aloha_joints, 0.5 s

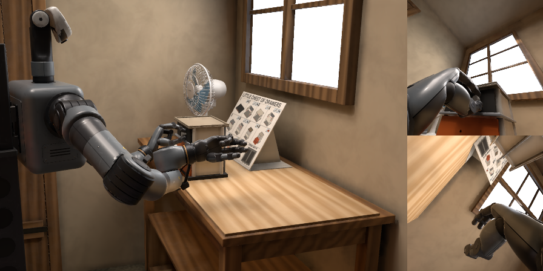R joints -1 73 -33 128 -52 -72 21, 518 -357 935, 52 -84 12, 83 53 15, 50, tips 17 14 124, 27 80 125, 6 80 125, -13 40 67. L joints 34 33 -72 102 -82 -84 138, 528 -12 924, 96 -28 -1, -14 -44 -89, 10, tips 18 -32 124, 25 -58 125, 6 -59 125, -13 -40 59. Torso joints 513. Base. Camera -305 -1362 1262, 55 80 -21, 82 -57 1
[0.590, 0.578, -1.254, 1.783, -1.424, -1.461, 2.411, 0.11, 0.018, -0.032, 0.124, 0.025, -0.058, 0.125, 0.006, -0.059, 0.125, -0.013, -0.040, 0.059, -0.016, 1.280, -0.583, 2.239, -0.901, -1.263, 0.374, 0.52, 0.017, 0.014, 0.124, 0.027, 0.080, 0.125, 0.006, 0.080, 0.125, -0.013, 0.040, 0.067, 0.513, 0.000, 0.000, 0.000]

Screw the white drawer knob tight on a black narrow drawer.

[0.861, 1.014, -1.412, 1.937, -1.567, -0.976, 1.831, 0.00, 0.018, -0.042, 0.121, 0.025, -0.053, 0.123, 0.006, -0.055, 0.123, -0.013, -0.042, 0.057, -0.016, 1.279, -0.584, 2.237, -0.904, -1.263, 0.377, 0.52, 0.017, 0.014, 0.124, 0.027, 0.080, 0.125, 0.006, 0.080, 0.125, -0.013, 0.040, 0.067, 0.514, 0.000, 0.000, 0.000]
